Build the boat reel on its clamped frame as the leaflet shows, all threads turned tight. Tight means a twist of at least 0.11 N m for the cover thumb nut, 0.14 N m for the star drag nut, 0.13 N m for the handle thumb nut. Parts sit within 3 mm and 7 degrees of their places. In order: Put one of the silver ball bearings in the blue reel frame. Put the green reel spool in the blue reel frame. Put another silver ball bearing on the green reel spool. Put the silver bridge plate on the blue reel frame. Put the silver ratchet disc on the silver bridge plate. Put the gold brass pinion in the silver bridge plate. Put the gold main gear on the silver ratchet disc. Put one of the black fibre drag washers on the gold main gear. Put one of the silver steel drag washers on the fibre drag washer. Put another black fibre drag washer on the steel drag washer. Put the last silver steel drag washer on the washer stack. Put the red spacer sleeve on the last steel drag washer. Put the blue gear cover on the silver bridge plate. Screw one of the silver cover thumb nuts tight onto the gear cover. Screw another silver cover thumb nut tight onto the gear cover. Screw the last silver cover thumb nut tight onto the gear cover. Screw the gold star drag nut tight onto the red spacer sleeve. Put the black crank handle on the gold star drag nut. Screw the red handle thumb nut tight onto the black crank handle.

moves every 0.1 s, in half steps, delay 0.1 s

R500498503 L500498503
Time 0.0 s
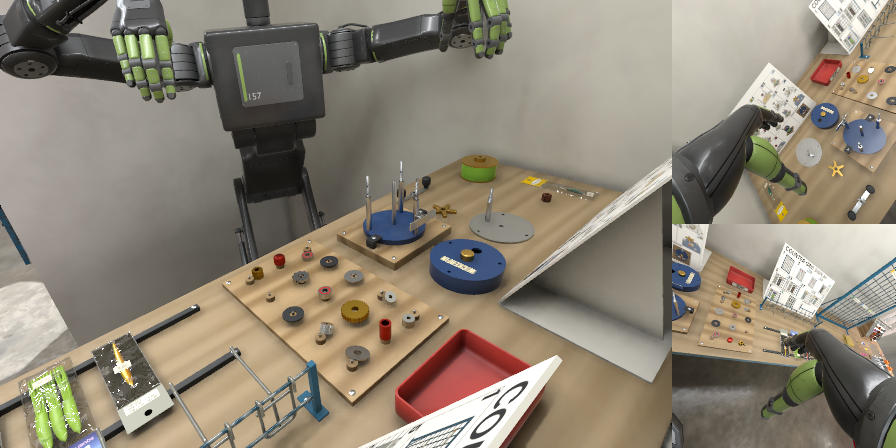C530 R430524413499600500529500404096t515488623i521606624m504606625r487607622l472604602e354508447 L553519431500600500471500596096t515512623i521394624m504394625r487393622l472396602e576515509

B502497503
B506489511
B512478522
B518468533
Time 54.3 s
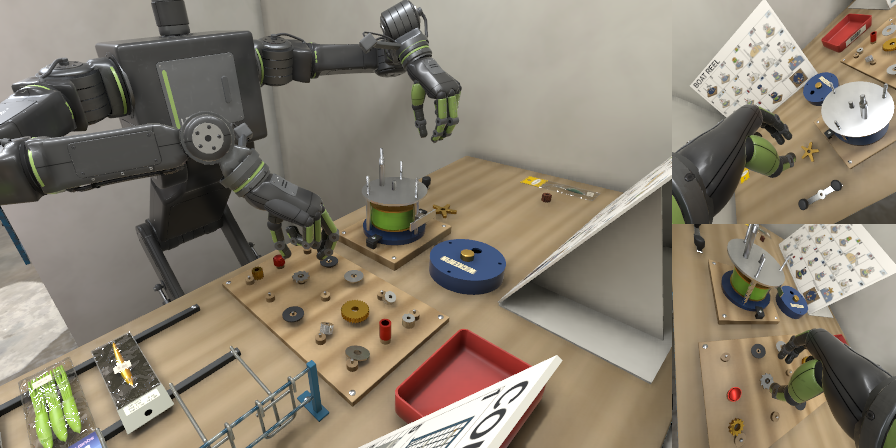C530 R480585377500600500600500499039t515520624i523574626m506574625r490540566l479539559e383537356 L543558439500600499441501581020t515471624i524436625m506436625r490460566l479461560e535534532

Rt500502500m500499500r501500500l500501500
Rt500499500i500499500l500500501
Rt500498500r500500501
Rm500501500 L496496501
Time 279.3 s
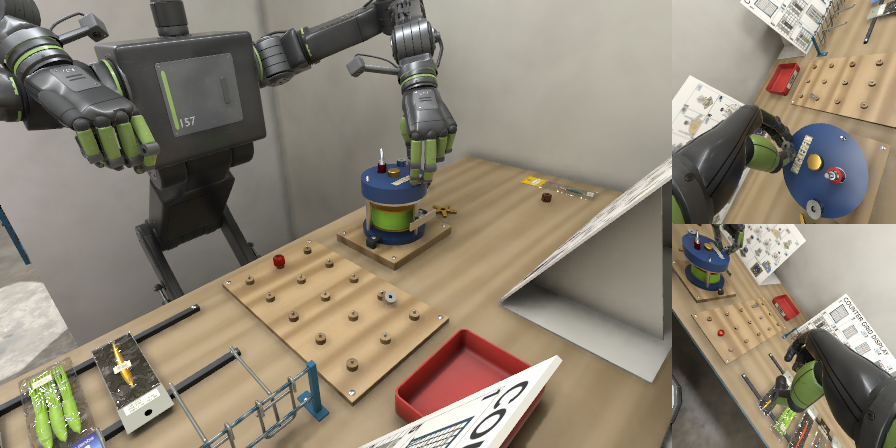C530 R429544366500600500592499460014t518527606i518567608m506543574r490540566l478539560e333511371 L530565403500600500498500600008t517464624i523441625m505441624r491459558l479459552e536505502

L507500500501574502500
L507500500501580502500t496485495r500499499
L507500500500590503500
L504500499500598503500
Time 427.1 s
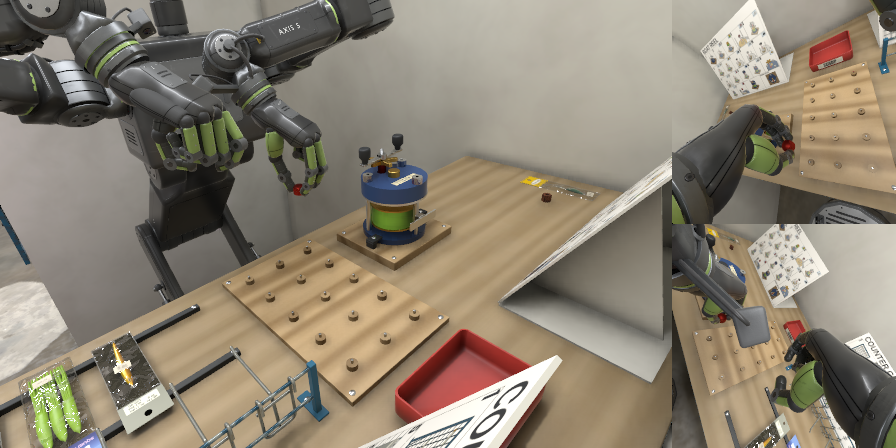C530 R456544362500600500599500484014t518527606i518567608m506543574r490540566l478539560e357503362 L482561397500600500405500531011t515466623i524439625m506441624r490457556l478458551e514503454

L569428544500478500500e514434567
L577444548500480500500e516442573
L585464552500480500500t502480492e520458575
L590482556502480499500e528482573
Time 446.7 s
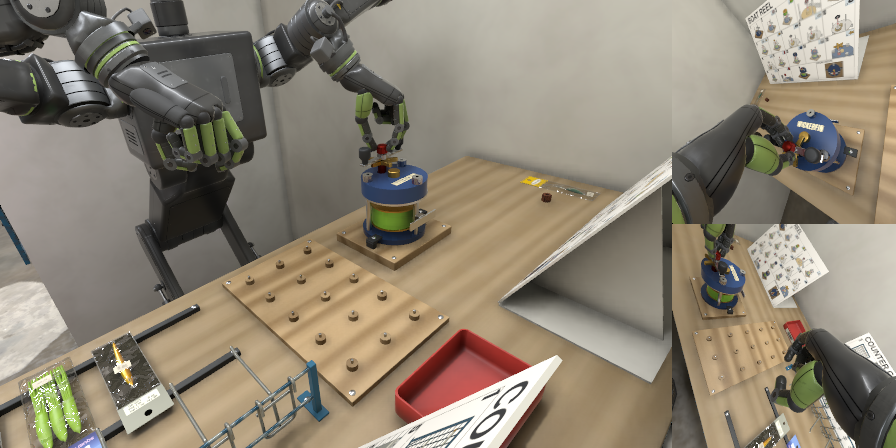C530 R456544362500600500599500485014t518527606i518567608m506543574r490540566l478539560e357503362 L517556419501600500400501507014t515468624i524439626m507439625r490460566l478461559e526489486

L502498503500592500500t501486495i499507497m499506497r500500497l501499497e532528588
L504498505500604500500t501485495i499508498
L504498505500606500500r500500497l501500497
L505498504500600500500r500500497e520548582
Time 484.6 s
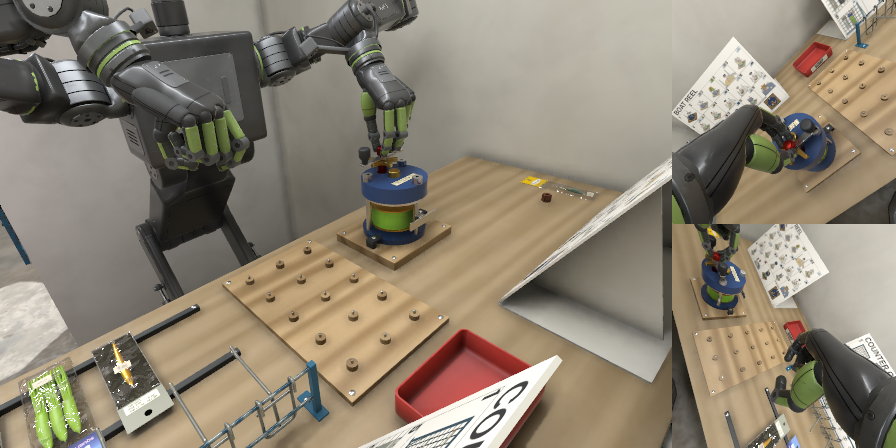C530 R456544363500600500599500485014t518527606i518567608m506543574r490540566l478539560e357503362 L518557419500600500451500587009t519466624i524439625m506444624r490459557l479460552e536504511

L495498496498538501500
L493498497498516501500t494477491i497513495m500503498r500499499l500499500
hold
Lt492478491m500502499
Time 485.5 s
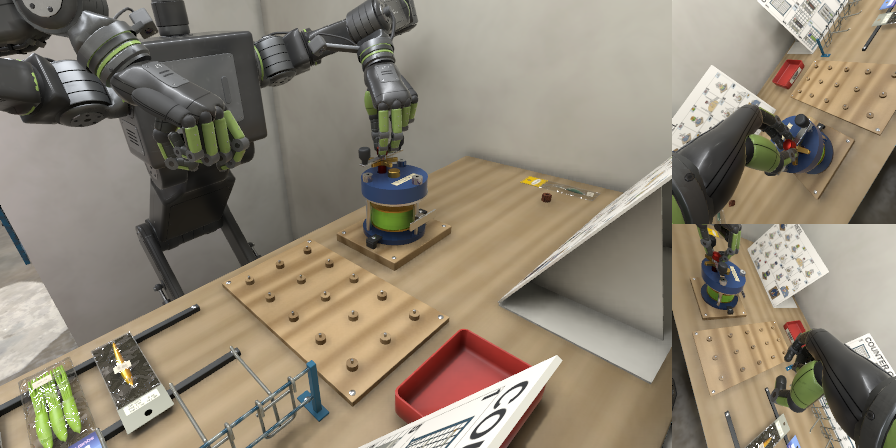C530 R456544362500600500599500484014t518527606i518567608m506543574r490540566l478539560e357503362 L518557419500600500473500596011t521467625i524438626m505445624r490457556l478458551e536507515

L496486501500432500500i500496500m500496500
L496488501500410500500i500499500
L496496501499404498500t498501500m500497501r500501502l500501501
L496502501499406498500t496501500i500501500m501497501r500502506l500502505e475460412
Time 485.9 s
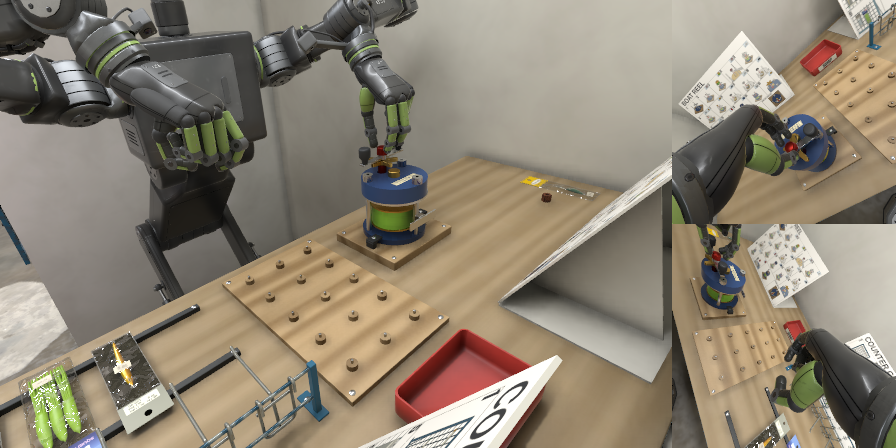C530 R456544362500600500599500484014t518527606i518567608m506543574r490540566l478539560e357503362 L517555419499600500432499573019t521470625i524433626m505439624r490457556l478458551e534500506

L497508502500430500500t496501500m501496501r500501504l500501503
L498510501502462499500t497501500r500502504l501501505
L500508503502484499500t498501500r500501505l501501504
hold
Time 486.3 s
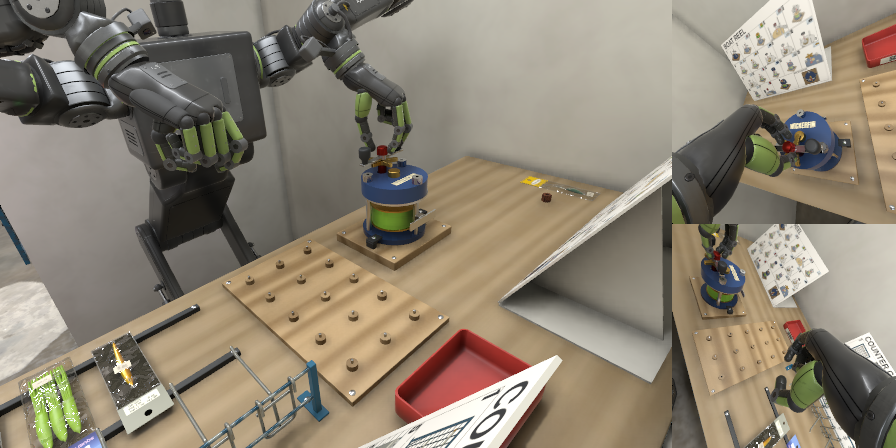C530 R456544362500600500599500484014t518527606i518567608m506543574r490540566l478539560e357503362 L517556418500600500405500530021t517471625i524434626m506435625r490459561l478460555e531495492

hold
L500498503500500500500r500500502l500500501
Lt499495500i500505500m500503500l500500501
Lt499494500i500506500m500505500
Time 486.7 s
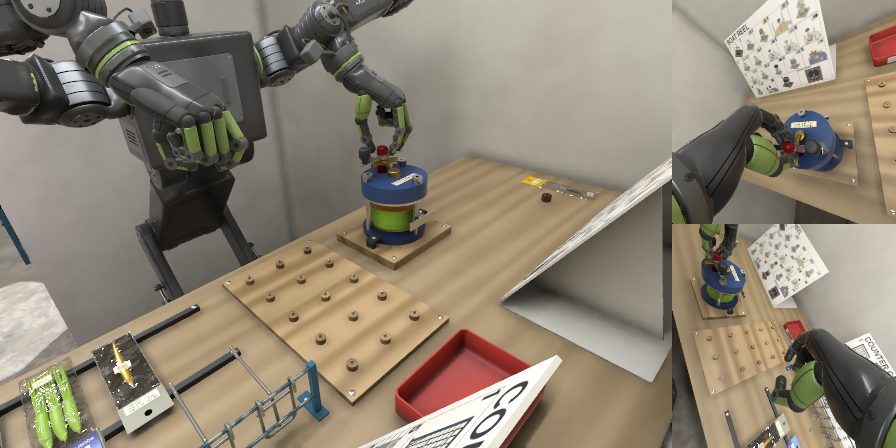C530 R456544362500600500599500485014t518527606i518567608m506543574r490540566l478539560e357503362 L517557419500600500404500528022t515472625i524434626m506435625r490460566l479461559e530495491

L498498504t500494500i500506500
Lt500499500i500505500m500505500
Lt500495499i500504499m500501500
Lt501487495i499508497m500505497r500499498l500500498
Lt502478491i498511495m499509495r500500497
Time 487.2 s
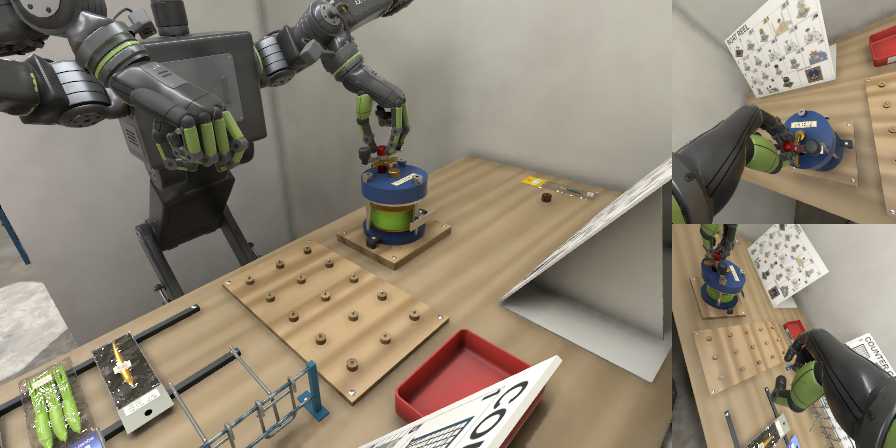C530 R456544362500600500599500484014t518527606i518567608m506543574r490540566l478539560e357503362 L517557419500600500404500528013t515468625i524440626m506439626r490460566l479461559e530495491

Lt503476490i497512495m499510495l501500497
L500498503500502500500t503477491i497513495r500500497
L501498502500518500500r500500497l501499497
L502496503500540500500r500500497
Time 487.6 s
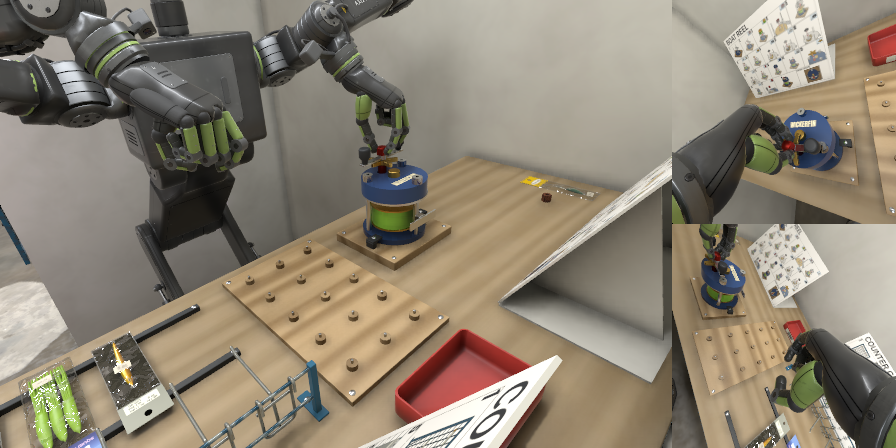C530 R456544362500600500599500484014t518527606i518567608m506543574r490540566l478539560e357503362 L517557419500600500405500530010t514465624i524440625m505441624r490460562l479461556e530495491

L502496503500552500500r500500497l500500498
L501498502500556500500r500500497l500500498
L501498502498556501500e512518553
L500498500498556501500t498477491m501505498r499499498l500499498
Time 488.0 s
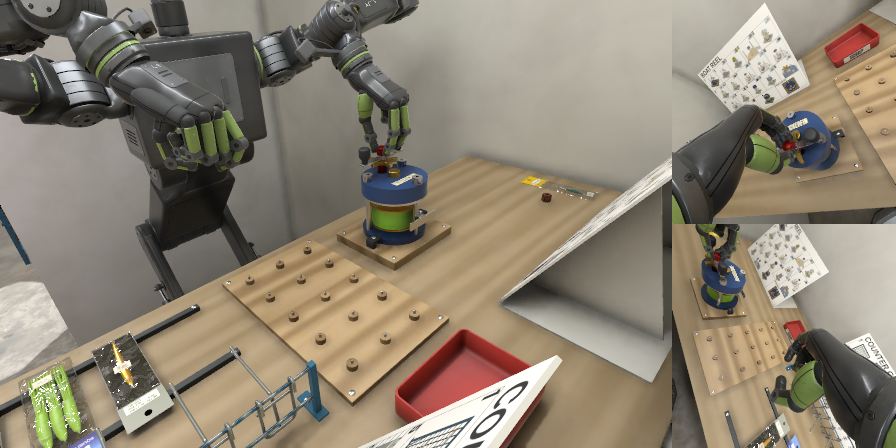C530 R456544362500600500599500485014t518527606i518567608m506543574r490540566l478539560e357503362 L517557419500600500423500564009t519466624i524439626m505443624r491460559l479460553e534499501

L497498500500556500500
L496498498500556500500t493478491i497515494
L494498499500556500500t491478491i497516494r500499499l500499499
L494498499500554500500t489478491m500501499
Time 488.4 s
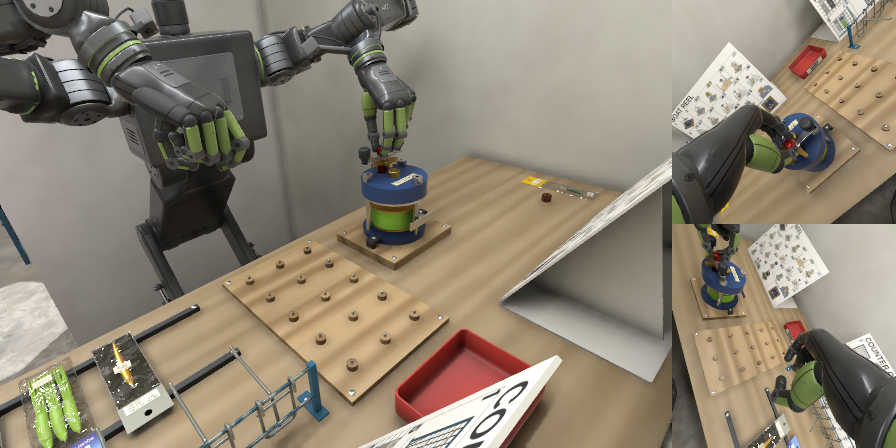C530 R456544363500600500599500485014t518527606i518567608m506543574r490540566l478539560e357503362 L518557419500600500456500590008t522465624i524438626m506446623r490459557l479459552e536504511

L493496497500538500500
Li498518494r500499499
Lt500480492m501500500
Lt506483494i497519493m501501500r500498499
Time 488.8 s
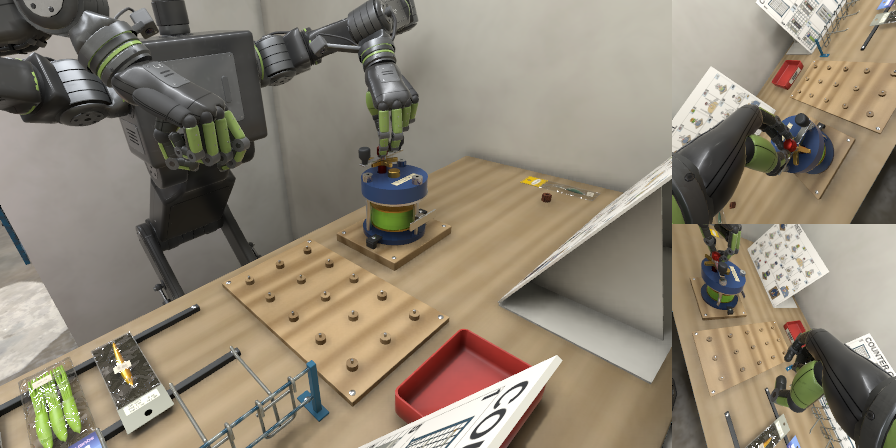C530 R456544362500600500599500484014t518527606i518567608m506543574r490540566l478539560e357503362 L518557419501600500476501597003t507460622i524439626m505446622r490458556l478458551e536507515

Lt507486495i497515494m500501500
L490498503501498502500t504497499i499505498r499500500
L491498504501494502500t501503501i500498500m499500499r500501500
L491494504501494502500t501505501i500496501m500497500
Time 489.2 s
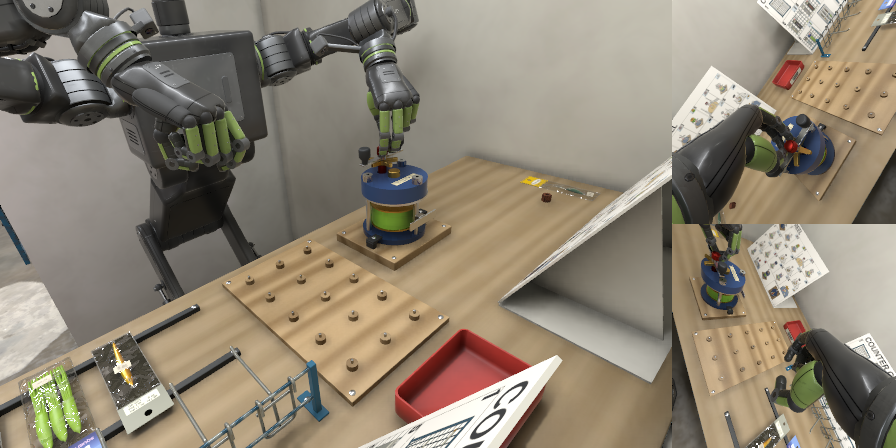C530 R456544362500600500599500484014t518527606i518567608m506543574r490540566l478539560e357503362 L518557419501600499475501597001t506459621i525440626m506446623r490457556l478458551e536507515

L492486503t501507501i500495500m500495500
L496468501501502502500t505510502i499495500m500492501r500501504l500501503
L498450501501506502500t507509502i499497500m500491502e493478500
L500458500i499500500m501494502r500501507l501503504
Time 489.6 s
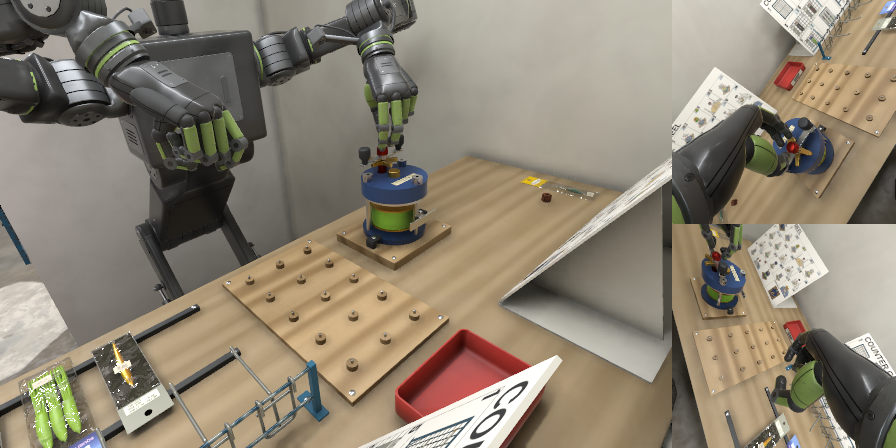C530 R456544362500600500599500484014t518527606i518567608m506543574r490540566l478539560e357503362 L517552419500600500475500597017t509467623i524433626m506439623r490459558l478459553e536506515

L498480501502502499500t504503501l501501504
Lr500501504l500500503
L500498503500500500500r500500502l500500503
Lt501503500i500497499m500497500r500500502
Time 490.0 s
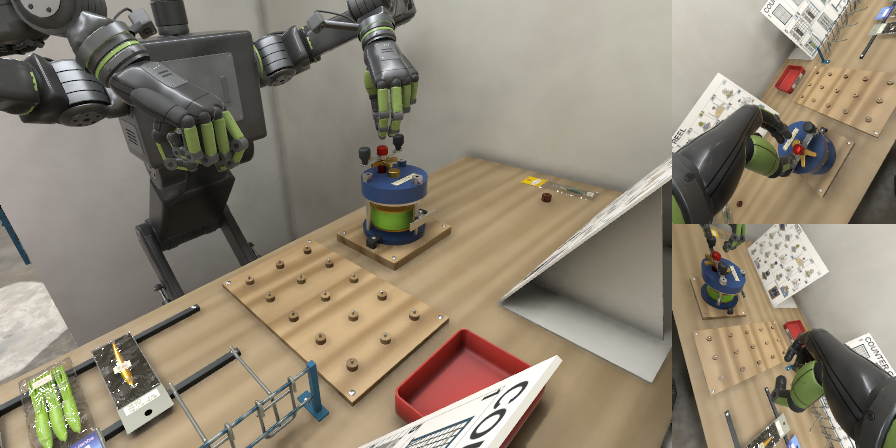C530 R456544362500600500599500484014t518527606i518567608m506543574r490540566l478539560e357503362 L518548419500600500476500597023t514472624i524434626m507434625r490460564l478460557e535503515

L508498514t501514500i500487499m500486500
L521494529i500487500l500500501
L537490547500498500500
L549486561500496500500
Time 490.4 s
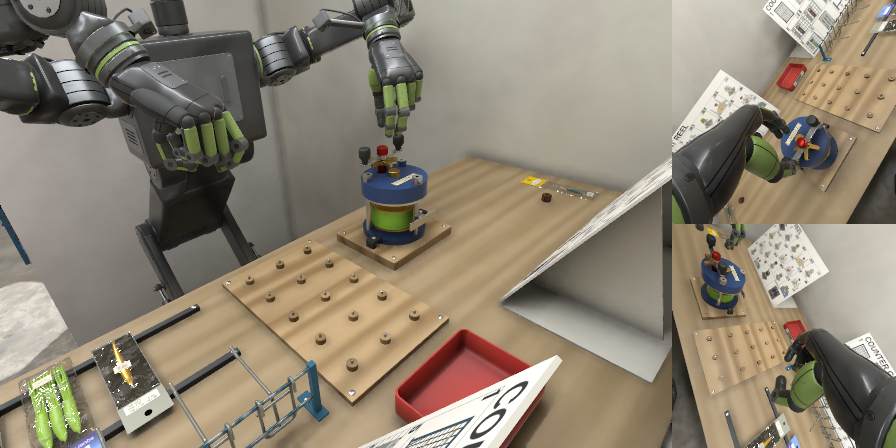C530 R456544362500600500599500485014t518527606i518567608m506543574r490540566l478539560e357503362 L521547423500600500476500597047t515484624i524422625m507422625r490460566l478461559e535505519

L557486568500496500500t500501500
L559484571500496500500
L554484567
L551486564500498500500
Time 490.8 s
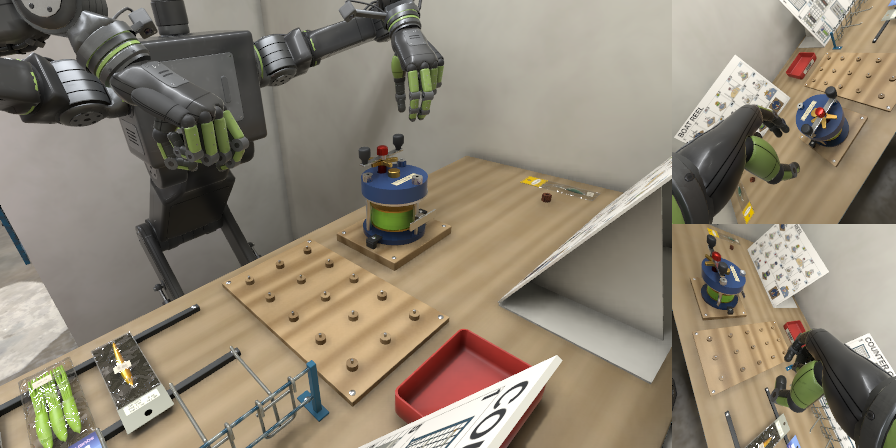C530 R456544362500600500599500485014t518527606i518567608m506543574r490540566l478539560e357503362 L533545437500600499473501596050t515486624i524421626m507420625r490460566l478461559e533511533

L539490551
L529492536503498500500
L513496518
L504496505
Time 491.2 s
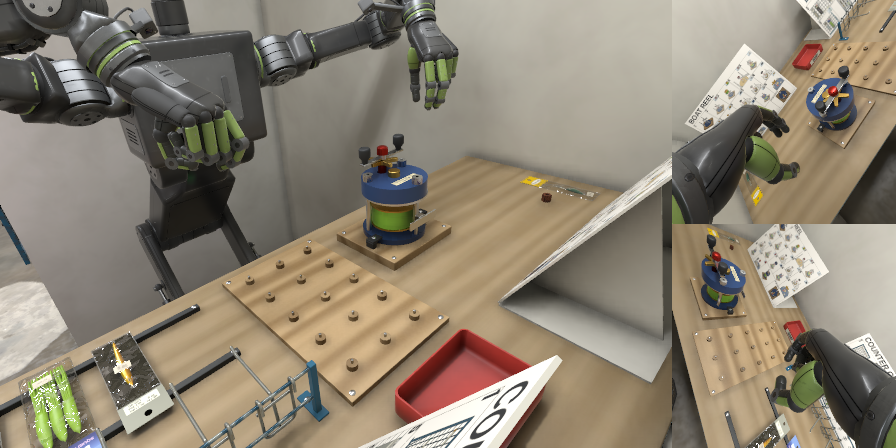C530 R456544363500600500599500484014t518527606i518567608m506543574r490540566l478539560e357503362 L541543447499600500472500596050t515486624i523421626m507420625r490460566l478461559e530516542

hold
hold
L497498502
hold
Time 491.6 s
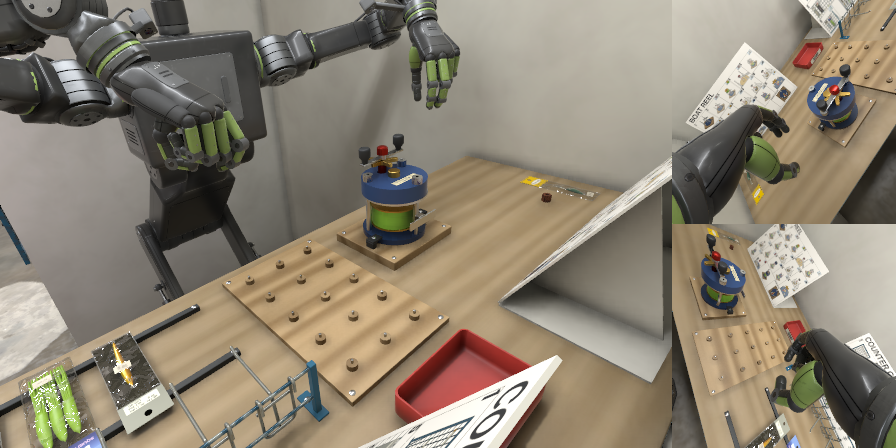C530 R456544362500600500599500484014t518527606i518567608m506543574r490540566l478539560e357503362 L542543447499600500472500596050t515486624i523421626m507420625r490460566l478461559e530516542

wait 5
L496496501
hold
hold
hold
